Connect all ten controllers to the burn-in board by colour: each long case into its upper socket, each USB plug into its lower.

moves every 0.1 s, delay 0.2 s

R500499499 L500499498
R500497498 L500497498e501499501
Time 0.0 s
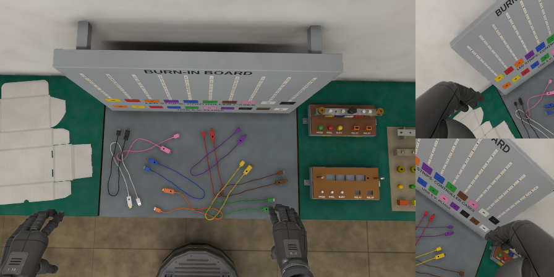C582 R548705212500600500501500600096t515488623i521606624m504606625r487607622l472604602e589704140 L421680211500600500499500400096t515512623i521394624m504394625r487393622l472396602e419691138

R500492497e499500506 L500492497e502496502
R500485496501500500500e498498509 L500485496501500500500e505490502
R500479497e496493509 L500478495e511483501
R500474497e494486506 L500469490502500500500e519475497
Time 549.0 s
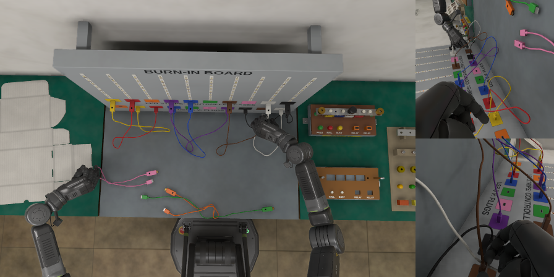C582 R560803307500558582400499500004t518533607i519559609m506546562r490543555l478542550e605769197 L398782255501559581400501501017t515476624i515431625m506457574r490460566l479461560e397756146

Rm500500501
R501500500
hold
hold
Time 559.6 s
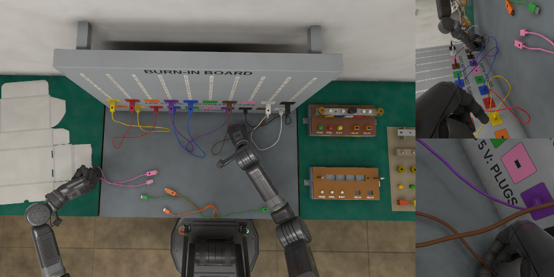C582 R536823291519598509460499592000t517541607i519552608m507543574r490540566l479539559e580774199 L398782255501559581400501501017t515476624i515431625m506457574r490460566l479461560e397756146

R502488499t500506499i500495498
R501486500t501504497i501496498
Rt502509494i502492495m500500497r500500498l500501498
Rt503513490i503487491r500500497l501500497
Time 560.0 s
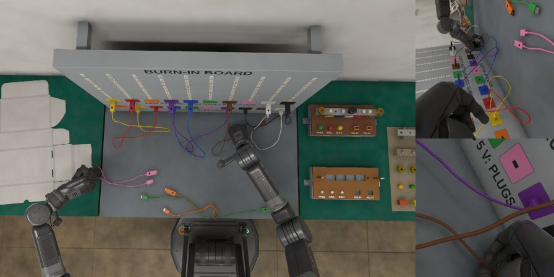C582 R536821291519598508460500592000t517542608i519552609m507543574r490540566l479539559e581774200 L398782255501559581400501501017t515476624i515431625m506457574r490460566l479461560e397756146

Rt502514490i501487490m500500497r500500497l501500497
Ri501488491m500500497r500500497l501500498
Rt503513491m500500497r500500497l500500498
Rm500500497r500500497l500500498
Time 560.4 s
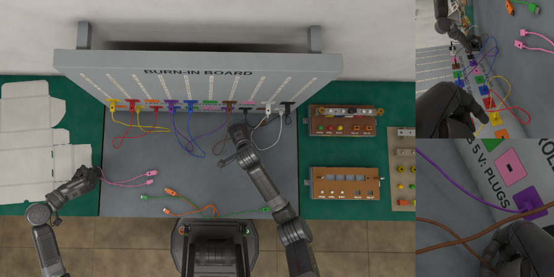C582 R536819291519598508460500592000t516543607i520551608m507543571r490540563l479539557e581774200 L398782255501559581400501501017t515476624i515431625m506457574r490460566l479461560e397756146

Rm500500497r500500497l500500498
Rm500500497r500501497l500501498
Rm500500497l500501498
Rm500500497r500501498l500501498
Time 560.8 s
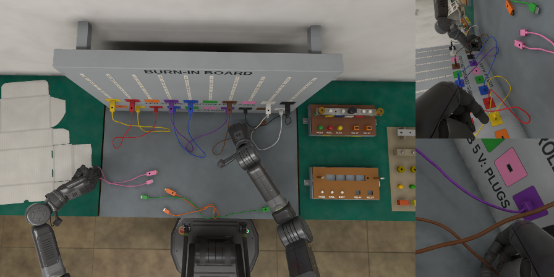C582 R536819291519598508460500592000t516542607i519551608m507544567r490540560l479539554e581774200 L398782255501559581400501501017t515476624i515431625m506457574r490460566l479461560e397756146

Rm500501498r499501498
Rm500501498l500501499
Rm500501499r499501499l500501499
Rr500502499
hold
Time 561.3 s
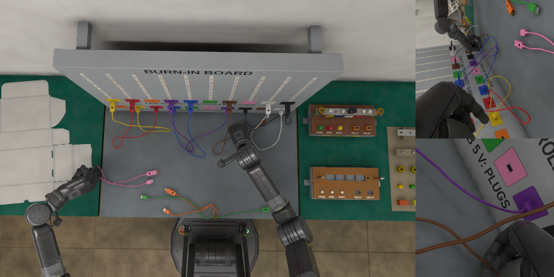C582 R536819291519598508460500592000t516542607i519551608m507545563r490543556l478542551e581774200 L398782255501559581400501501017t515476624i515431625m506457574r490460566l479461560e397756146

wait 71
R501492494t504516490i503486490
R500485488t505519487i504483487
R500478481e517501495
R499477475e521500495
R497479465500498500500e521503489
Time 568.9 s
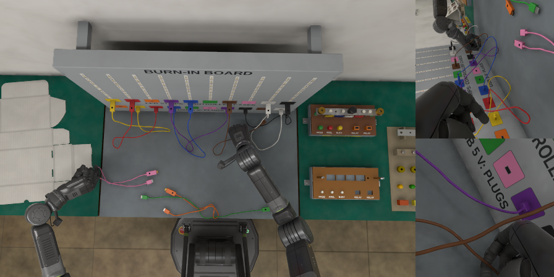C582 R536817289519598508460500592000t516543607i519551608m507545563r490543556l478542551e582774199 L398782255501559581400501501017t515476624i515431625m506457574r490460566l479461560e397756146

R494483456500496500500e512511478
R493490450500493499500e510514471
R492495445500490498500
R492502444501488498500
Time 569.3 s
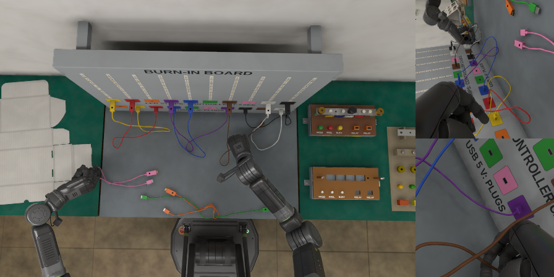C582 R535809276519598510458499591000t516543607i519551608m507545563r490543556l478542551e590776194 L398782255501559581400501501017t515476624i515431625m506457574r490460566l479461560e397756146

R493508443501487498500
R494512444501487498500
R495514446500487498500
R496514450500489498500
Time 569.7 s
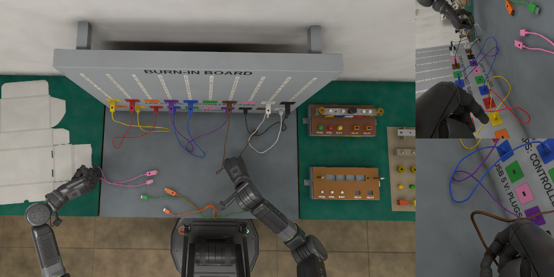C582 R532809255520597514445499583000t516543607i519551608m507545563r490543556l478542551e596781181 L398782255501559581400501501017t515476624i515431625m506457574r490460566l479461560e397756146

R497512456500491499500
R498510464501494499500
R498509469500495499500
R498507479
